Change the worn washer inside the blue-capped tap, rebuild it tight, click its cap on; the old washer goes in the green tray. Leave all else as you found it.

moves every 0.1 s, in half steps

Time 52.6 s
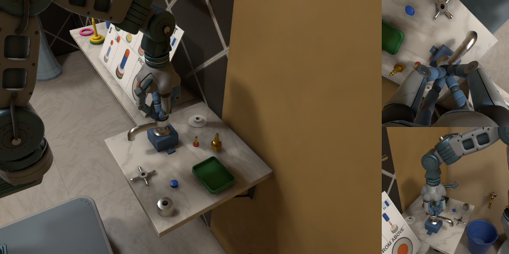C544 R480650418500600500459500591005t500488658i519500658m500512659r489500659e432547379

Rt500506497i491500496m500491495r509500495
R499502498t500510493i484500492m500485490r515500490
R500498500t500513493i483500491m500481489r518500489
Rt500510494i489500494m500485491r514500492
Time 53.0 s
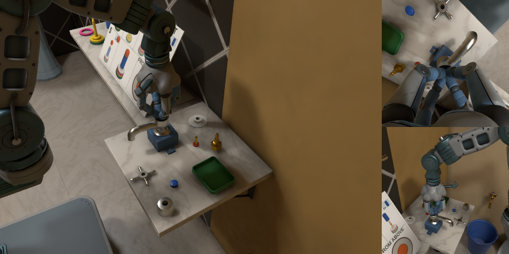C544 R480650418500600500459500591002t500490657i513500655m500511657r491500657e432547379

R500498500i490500495
Rm500485491
Rm500484491
hold
Ri489500494r514500492
Rt500511494m500483490r515500491
Ri488500493
R500496500m500482489
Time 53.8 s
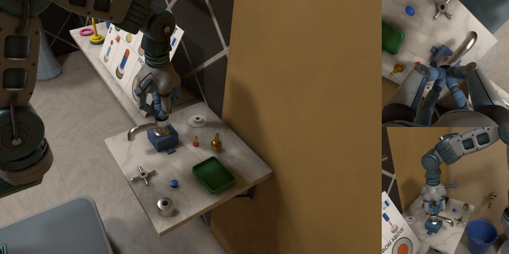C544 R480649418500600500459500591002t500490657i513500655m500511657r491500657e432547379

R500478500
R503458495499500498500
R522448473499492490500
R544452449499486482500
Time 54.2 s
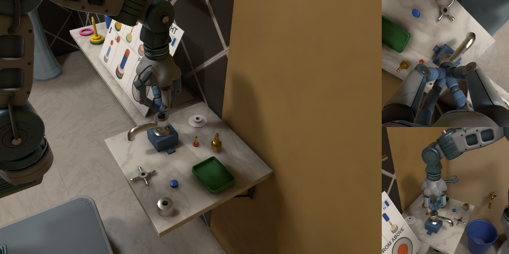C544 R481644417501600500459501591002t500490657i513500655m500511657r491500657e429546376

R558468432499480473500
R563486427496478470500
R563498427496478470500
R562502429494478471500
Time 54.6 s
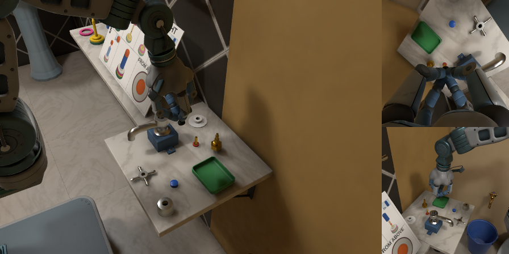C544 R495638401522597500445512583002t500490657i513500655m500511657r491500657e424544368

R562512429494478469500
R558522432492480471500
R546536446493484475500
R532546464495488481500
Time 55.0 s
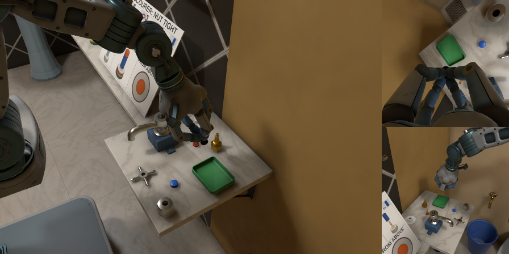C544 R507641388539592500438526574002t500490657i513500655m500511657r491500657e424545364

R516544483496492486500
R506534492498496492500
R499518498499498496500
R498506501499498498500
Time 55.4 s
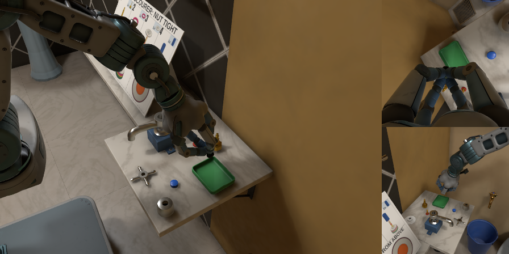C544 R510649384546589500437533570002t500490657i513500655m500511657r491500657e427546364

hold
hold
hold
R506516500
R513536501e527518507
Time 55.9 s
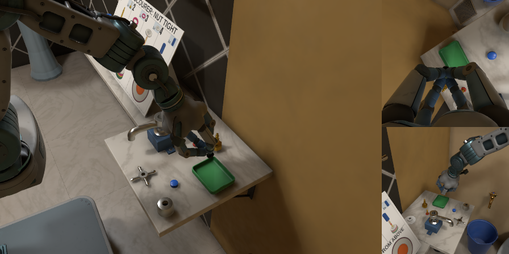C544 R510649385547588500437533570002t500490657i513500655m500511657r491500657e428547365

R521556501
R520566499
R519564501
R511554501
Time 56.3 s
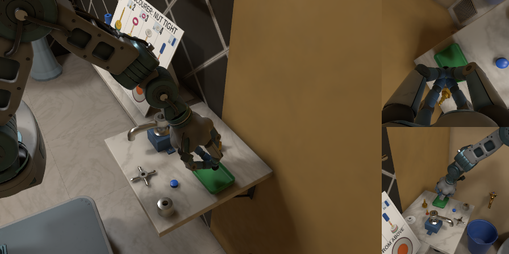C544 R515663385546589500437533570002t500490657i513500655m500511657r491500657e438553368

R504540499
R502528499
R500514500
hold
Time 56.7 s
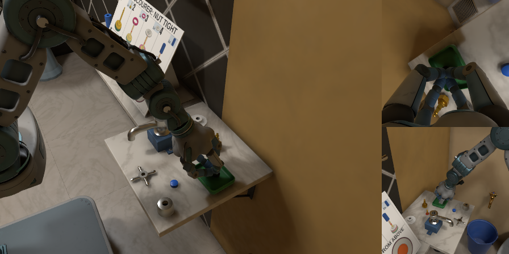C544 R515669385546589500437533570002t500490657i513500655m500511657r491500657e442555370

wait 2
Rt500508495i491500495m499486492r511500493
R500498500t500503499i497500499m500495498r504500498
Rt500499500i501500500m500501500r499500500
Rt500497500i503500500m500503500r497500500
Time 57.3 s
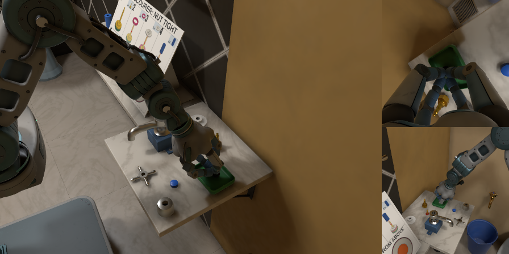C544 R515669385547588500437533570004t500489657i513500655m500512657r490500657e442555370

Rt500495500i505500500m500505500r495500500
Rt500488500i513500501m500512500r487500500
Ri511500501m500510499
Rt500493500i505500501m500507500r492500500
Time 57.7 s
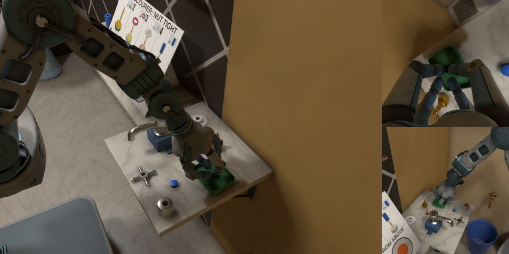C544 R515669385547588500437533570020t500480657i521500656m500519658r482500657e442555370

Ri500500501
R500496500
R500478500
R499456502
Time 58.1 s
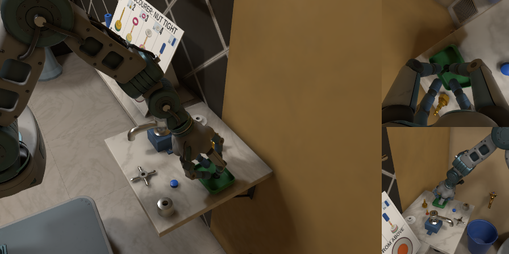C544 R515667385547588500437533570028t500476657i524500657m500524657r477500657e441554369

R495430512502504506500
R488414526501506512500
R475422552501508518500
R462442574500508523500
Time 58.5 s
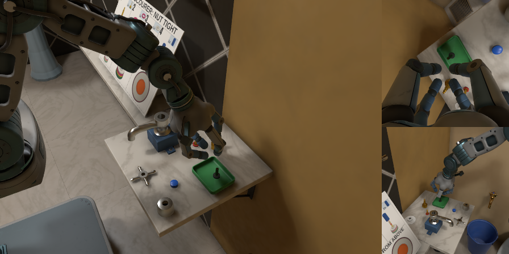C544 R513653388542591500437529572029t500476657i524500657m500524657r477500657e433549369

R456464589500510525500
R456476589500510523500
R461486577501508518500
R467494563500506515500
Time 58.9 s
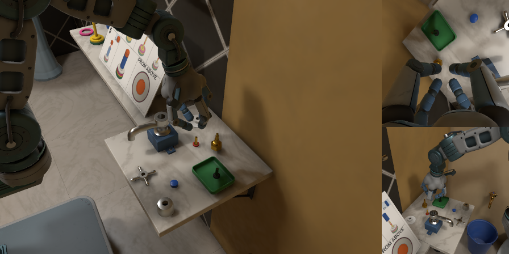C544 R503646408526597498439518577029t500476657i523500657m500524657r477500657e433547376

R477502546499504511500
R486506531500502506500
R493504514501500504500
hold
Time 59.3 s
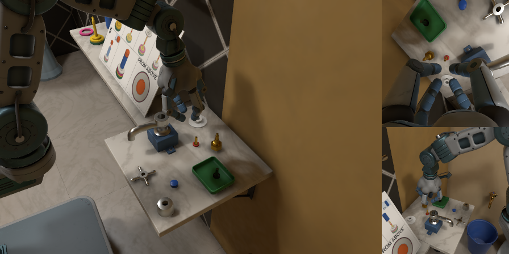C544 R499646415521598497439515578029t500476657i523500657m500524657r477500657e434548380

hold
hold
R504520501
R511542501e521518509
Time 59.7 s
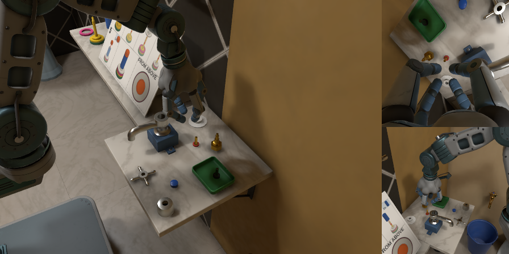C544 R500649415520598497439515578029t500476657i523500657m500524657r477500657e435548381

R519568501
R522582498
R518580499
R514566498t500504500i496500500m500495500r504500500
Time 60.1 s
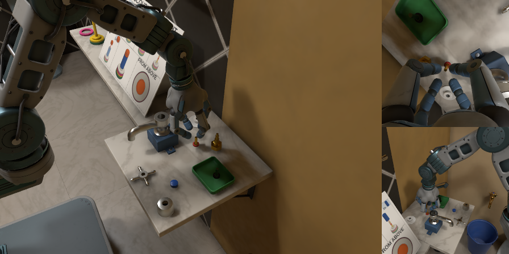C544 R504665415520598497439515578028t500476657i523500657m500524657r477500657e443555386

R508548498
R504532499t500504500i496500500m500495500r504500500
R500516500t500504500i496500500m500495500r504500500
Rt500504500i496500500m500495500r504500500
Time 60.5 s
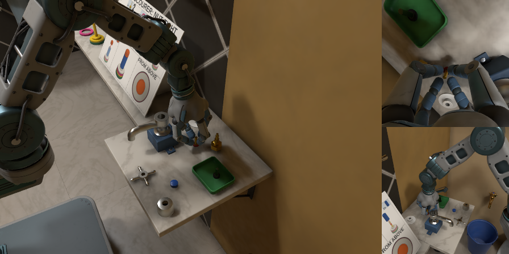C544 R505671414520598498439515578017t500482657i519500657m500518658r482500657e447558388

R500500500t500504500i496500500m500495500r504500500
Rt500504500i495500500m500495500r504500500
Rt500504500i495500500m500495500r504500500
Rt500504500i495500500m500495500r504500500
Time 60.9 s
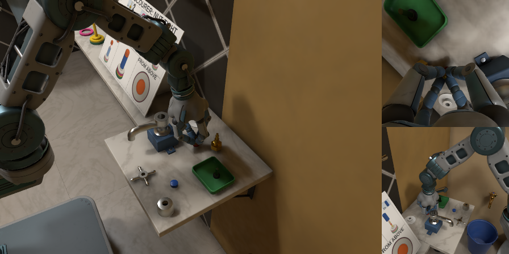C544 R505671414521598498439515578007t500486657i513500657m500512658r486500657e447558388

Rt500505500i495500500m500495500r504500500
Rt500499500i495500500m500499499r505500500
Rt500502498i497500498m500495497r503500498
Rt500507496i490500494m500488493r510500494
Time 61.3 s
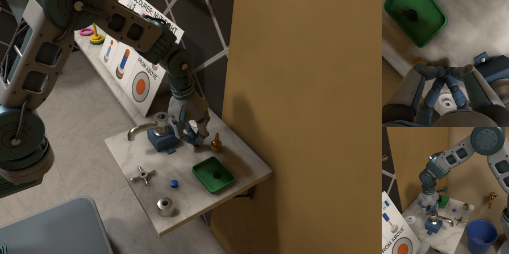C544 R505671414521598498439515578006t500486658i512500659m500512658r488500658e447558388

R500496500t500512494i484500490m500482490r516500490
R500476500t500512494i482500489m500481489r517500490
R498454501500496500500
R486428502499484504500
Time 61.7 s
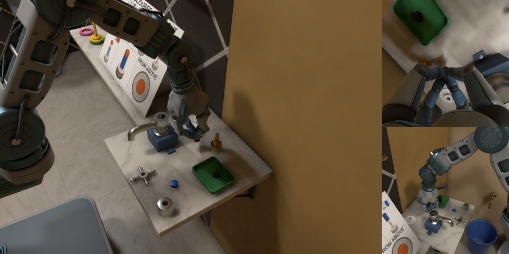C544 R504664414520598498437515576002t500489657i510500657m500510657r489500657e445556386

R474414503498472507500
R460418505498466509500
R448432506498462509500
R438444508498462509500
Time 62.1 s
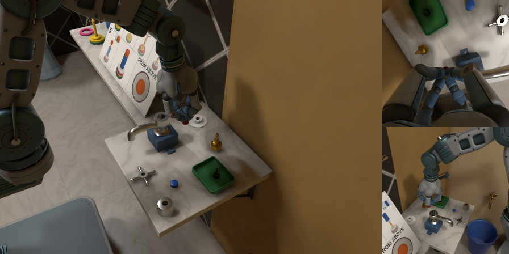C544 R495648416515599501419512558002t500489657i510500657m500510657r489500657e435549379

R432452508498464509500
R432464510500468508500
R439480506500474506500
R460502505499482504500
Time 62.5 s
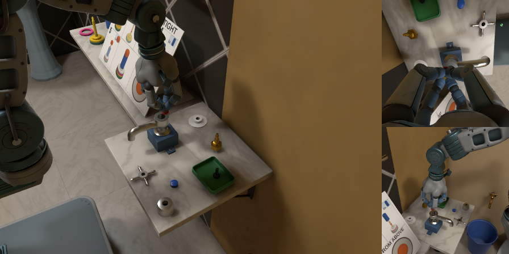C544 R482642417511599504409509540002t500489657i510500657m500510657r489500657e426545374

R480516503
R494516502501496502500
hold
hold
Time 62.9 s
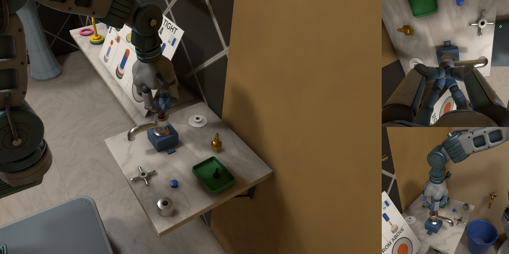C544 R480644418510599504407508537002t500489657i510500657m500510657r489500657e426545374

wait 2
R498504501499500502500
R499510502497500503500
R501512502
R500510500
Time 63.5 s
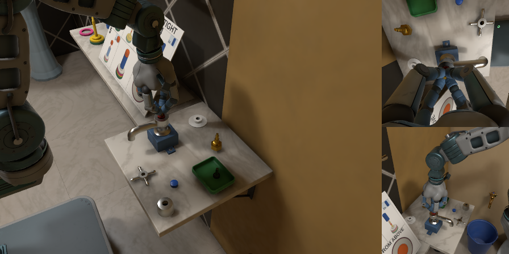C544 R480646418508600503407507537002t500489657i510500657m500510657r489500657e427545375

R499510498
R500510500
R500510500
R500510500
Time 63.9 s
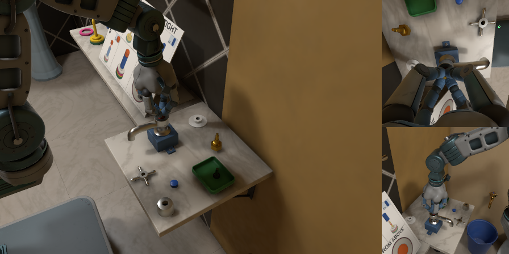C544 R480648418508600503407507537002t500489657i510500657m500510657r489500657e428546376

R500510500
R500510500
R500510500
R500500500
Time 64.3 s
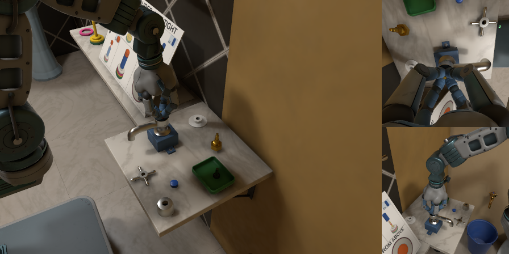C544 R480650418509600503407507537002t500489657i510500657m500510657r489500657e428546376

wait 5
R500498500t500510495i484500491m500484491r515500491
Rt500504498i493500496m500493496r507500496
Rt500499500i501500500m500501500r499500500
Rt500497500i503500500m500503500r497500500
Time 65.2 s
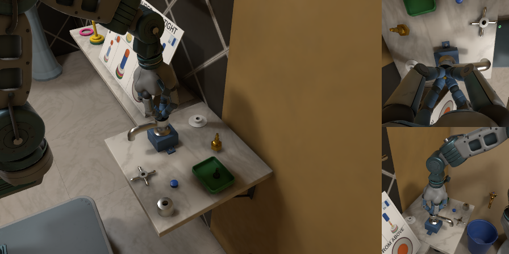C544 R480649418508600503407507537005t500487657i512500657m500511658r488500657e428546376

Rt500496500i504500500m500504500r496500500
Rt500489500i511500500m500512500r489500500
Rt500491500m500511500
Rr493500500
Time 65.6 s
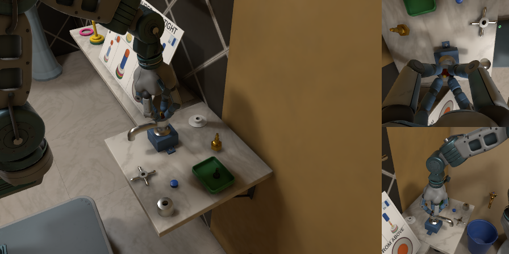C544 R480649418508600503407507537025t500477657i521500657m500521658r478500657e428546376

hold
R500496500t500494500i507500500m500507500r494500500
R500478500t500492501i509500500m500508500r492500501
R506460498500504500500
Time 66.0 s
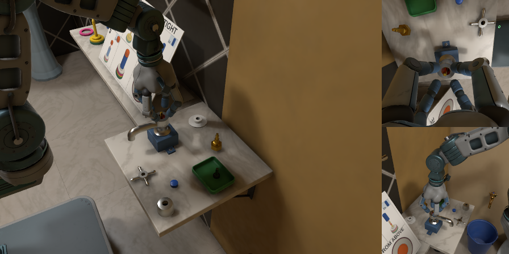C544 R480646418509600503407507537039t500471657i529500657m500529658r472500657e427546376

R532454495501516502500t500496500i504500500
R559460490501528504500r498500500
R574476488502534506500
R574490488502536506500
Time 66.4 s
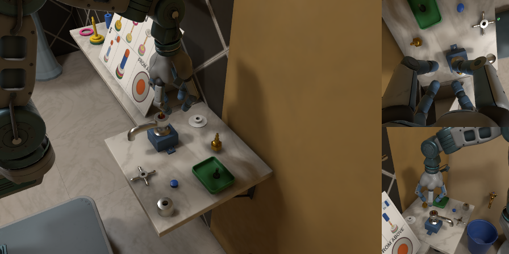C544 R492639416506600502417504555044t500468657i531500657m500531658r469500658e431546376

R572500489499536504500
R570502489499536504500
R567504488501536504500
R567508488501536502500
